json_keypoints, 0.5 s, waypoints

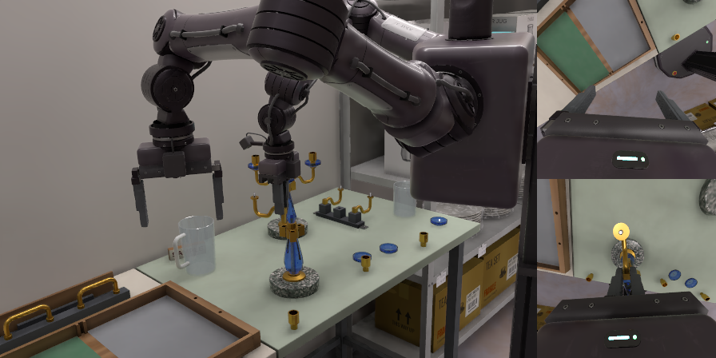R 442 -12 195, 0 1 -100, -4 -100 -1, 12. L 440 360 317, 0 0 -100, -84 -55 0, 110. Base. Camera -75 1038 638, 44 -85 -30, -89 -44 -6
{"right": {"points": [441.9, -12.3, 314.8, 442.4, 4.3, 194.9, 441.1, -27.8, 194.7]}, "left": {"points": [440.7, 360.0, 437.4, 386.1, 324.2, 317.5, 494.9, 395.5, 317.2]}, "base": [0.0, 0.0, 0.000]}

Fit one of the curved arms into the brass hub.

{"right": {"points": [442.5, -13.3, 304.1, 442.8, -1.4, 184.2, 441.9, -23.8, 184.1]}, "left": {"points": [441.0, 359.8, 437.2, 386.3, 324.2, 317.3, 495.1, 395.5, 317.1]}}
